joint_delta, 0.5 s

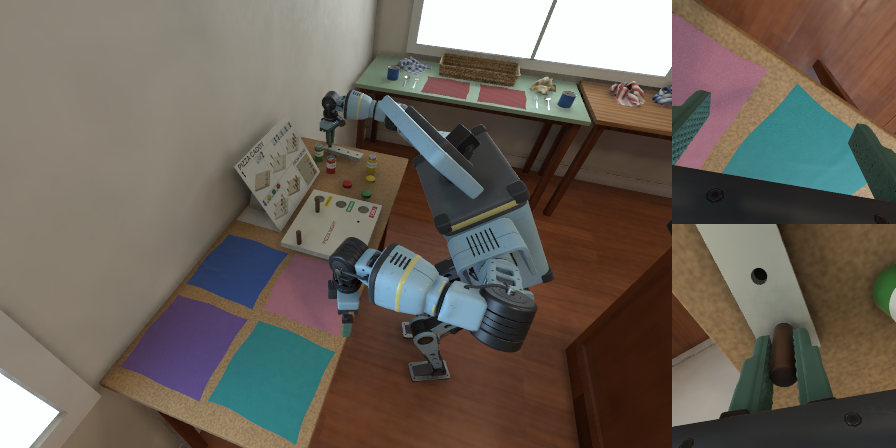R joints 130 72 -95 54 -90 92 -160, 495 -684 853, 0 -1 -100, 61 79 -1, 17. L joints 0 126 41 105 119 -84 36, 483 353 973, 0 0 -100, 0 100 0, 110. Torso joints 302. Base. Camera 546 836 1749, -5 -72 -69, -100 4 3

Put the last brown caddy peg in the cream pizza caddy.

R535493513489481544495483 B500500500
